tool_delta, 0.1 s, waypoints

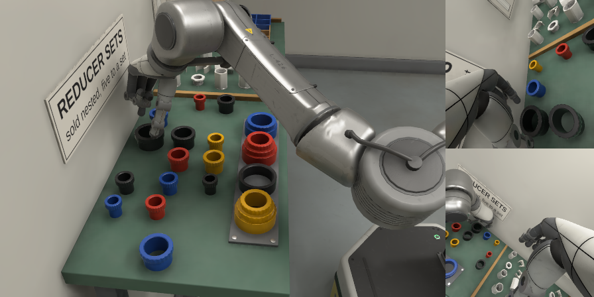R 88 154 785, 0 100 0, -100 0 2, 104, tips 9 -10 133, 25 112 135, 7 113 135, -11 113 131. L -139 415 631, -24 96 -13, 47 0 -88, 41, tips 12 -11 134, 16 -91 135, 7 -47 80, -11 -43 71. Camera 469, 0 61 79, 100 0 0

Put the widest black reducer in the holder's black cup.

R500500500500500500500 L501502506500500500499t501500500i500500500m500500499r500500499
